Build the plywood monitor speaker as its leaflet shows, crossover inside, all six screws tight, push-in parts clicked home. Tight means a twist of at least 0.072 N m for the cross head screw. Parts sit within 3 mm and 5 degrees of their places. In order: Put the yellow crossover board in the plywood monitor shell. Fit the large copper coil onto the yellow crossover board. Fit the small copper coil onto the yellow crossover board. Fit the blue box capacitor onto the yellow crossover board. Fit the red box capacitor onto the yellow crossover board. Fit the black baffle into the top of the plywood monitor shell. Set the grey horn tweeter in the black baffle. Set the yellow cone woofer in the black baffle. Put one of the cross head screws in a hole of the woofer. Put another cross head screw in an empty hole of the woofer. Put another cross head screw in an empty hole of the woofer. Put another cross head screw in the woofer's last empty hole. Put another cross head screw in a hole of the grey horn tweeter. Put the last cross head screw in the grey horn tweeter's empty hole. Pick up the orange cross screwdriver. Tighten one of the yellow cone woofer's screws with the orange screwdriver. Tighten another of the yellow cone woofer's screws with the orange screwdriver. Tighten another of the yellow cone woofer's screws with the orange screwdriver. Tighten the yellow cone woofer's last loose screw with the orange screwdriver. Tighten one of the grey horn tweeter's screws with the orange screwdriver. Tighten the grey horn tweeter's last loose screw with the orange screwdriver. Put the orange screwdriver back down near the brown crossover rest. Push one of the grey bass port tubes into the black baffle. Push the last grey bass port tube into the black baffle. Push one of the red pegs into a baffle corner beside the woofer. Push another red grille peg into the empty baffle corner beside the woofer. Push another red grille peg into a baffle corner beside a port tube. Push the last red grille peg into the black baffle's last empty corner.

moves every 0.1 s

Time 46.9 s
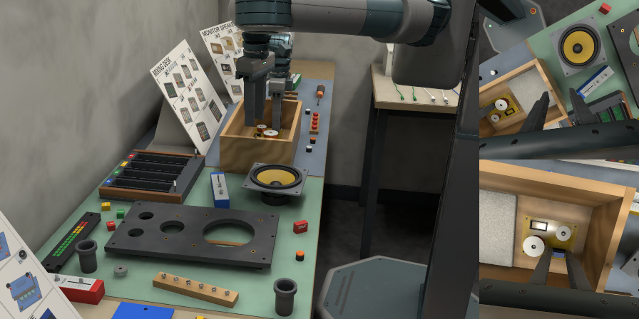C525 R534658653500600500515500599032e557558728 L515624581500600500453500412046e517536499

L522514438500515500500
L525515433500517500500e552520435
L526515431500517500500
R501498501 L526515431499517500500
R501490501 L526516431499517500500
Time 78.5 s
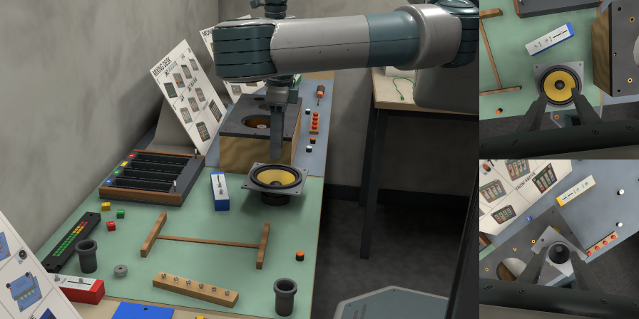C525 R529614654500600501584500555056e592528713 L528633552500600500516500599056e509550471

R485515448499528500500e457502471
R490517466499519500500
R496513484
R499506494
R501501499500501501500
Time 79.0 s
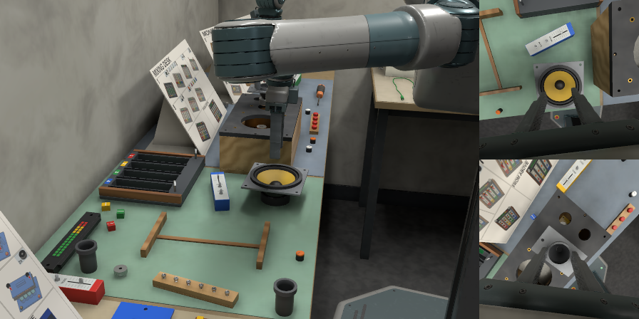C525 R526619642500600500594500535056e580529704 L528633552500600500516500599056e509550471

hold
hold
R502499500
R502501500
R502507500500499500500
R501514499
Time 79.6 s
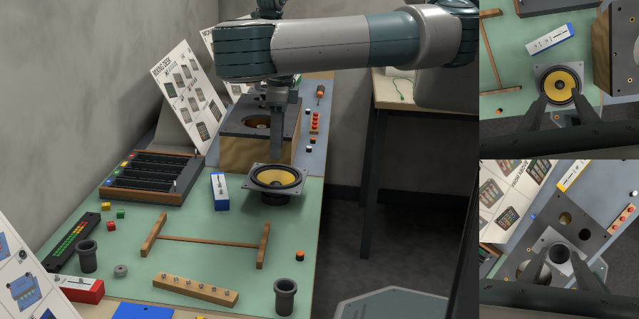C525 R526621642500600500594500535056e580530704 L528633551500600500516500599056e509550470

R501519499
R501521500
R501520500
R501520500
R501516500
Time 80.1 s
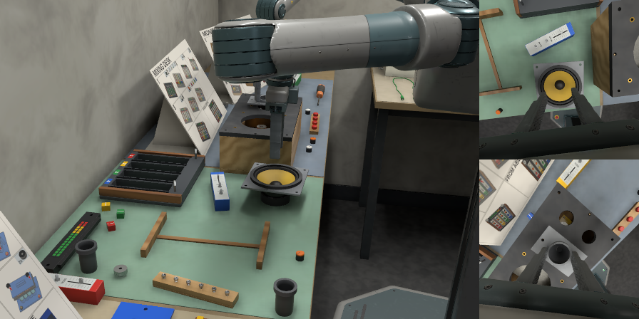C525 R526630642500600500593500536056e578536704 L528633551500600500516500599056e509550470

R501512500
R501506500
hold
hold
L501511500500503500522
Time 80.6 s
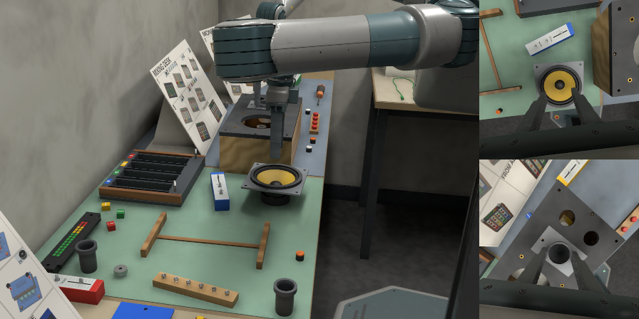C525 R526633642499600500593500536056e578538704 L529633551500600500516500599056e509550470

R501499500500500500511 L501522500500505500500
L501529500500507500500
L501528500500507500500
L501518500
L501509500
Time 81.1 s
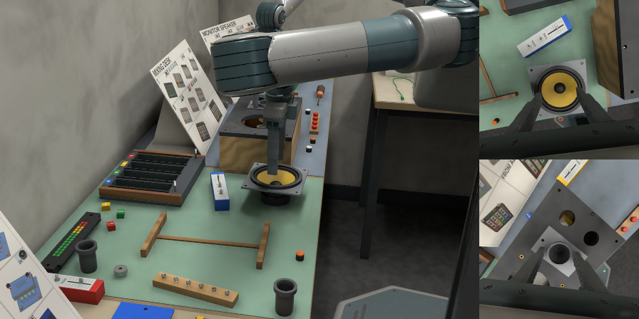C525 R526633642500600500593500536067e578538704 L529643551500600500524500597078e509557471

hold
hold
hold
R501497500
R502490500
R505481502
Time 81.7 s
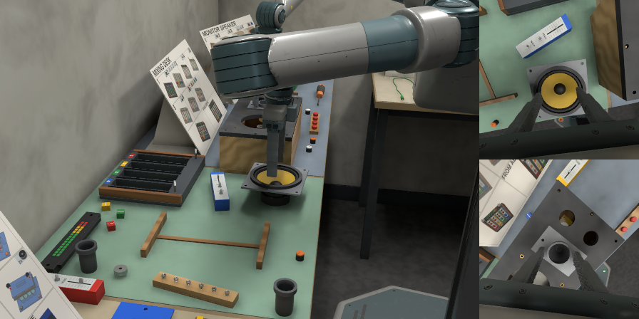C525 R526632642500600500593500536067e578537704 L528644552500600500524500597078e509557471

R518477508
R533478517e529485519
R548483525
R556488530
R557493530
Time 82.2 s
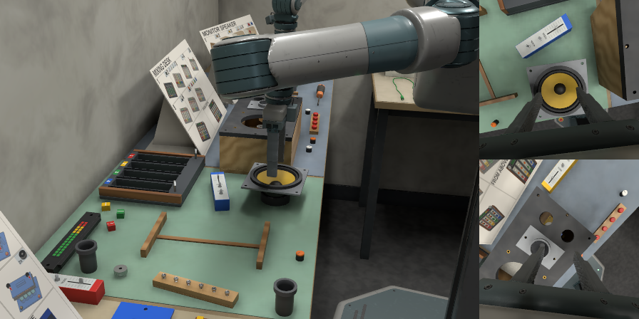C525 R537624648499600500593501536067e591532713 L528644551500600500524500597078e509557471

R552496527 L501499500
R542498521
R531499515
R519499508
hold
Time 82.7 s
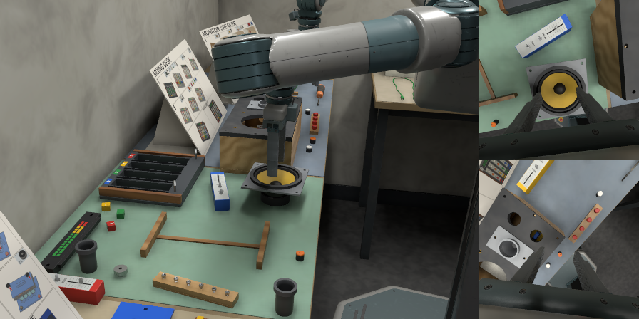C525 R556623659499600500593501536067e609534722 L529644552500600500524500597078e509557471

R503499501
hold
hold
hold
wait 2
L502499500
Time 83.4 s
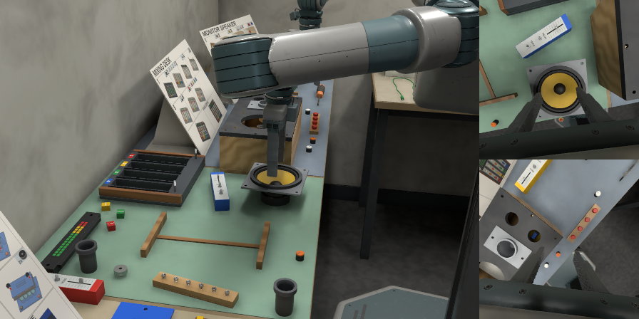C525 R556623660500600500593500536067e609534723 L528644552500600500524500597078e509557471

hold
hold
hold
L502506500500501500500
L503513500
L503516500
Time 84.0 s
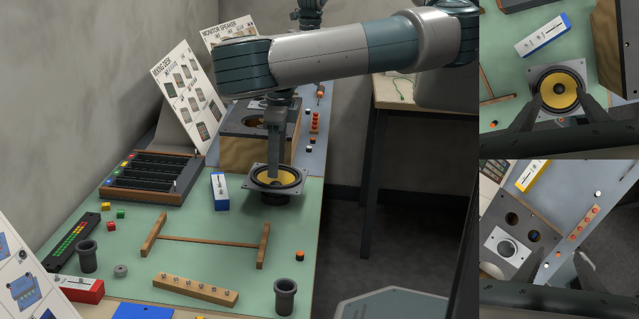C525 R556623660499600500593500536067e609534723 L529646552500600500525500597078e509558472

L502514499
L501508499
hold
hold
L501499500500500500527
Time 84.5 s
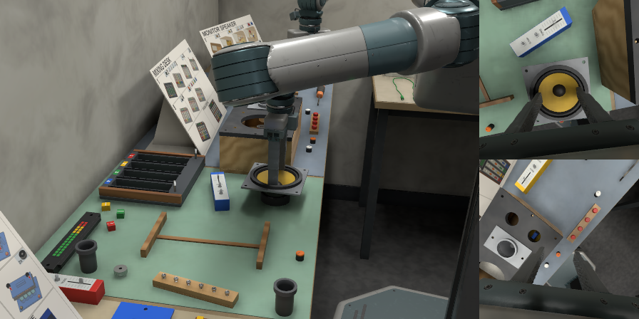C525 R556623660500600500593500536067e609534723 L529649552500600500525500597078e509561472

L501500500
hold
hold
hold
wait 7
L500489500e499491500
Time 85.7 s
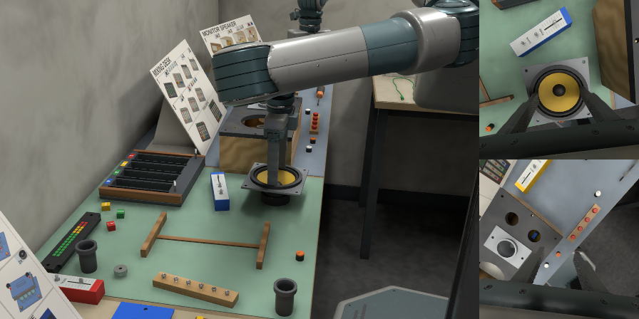C525 R556623660500600500593500536067e609534723 L529649552500600500525500597095e509561472

L500476500e499483500
L500456502e498469498
Re498497499 L501442505
L501436510
L499435517500499501500
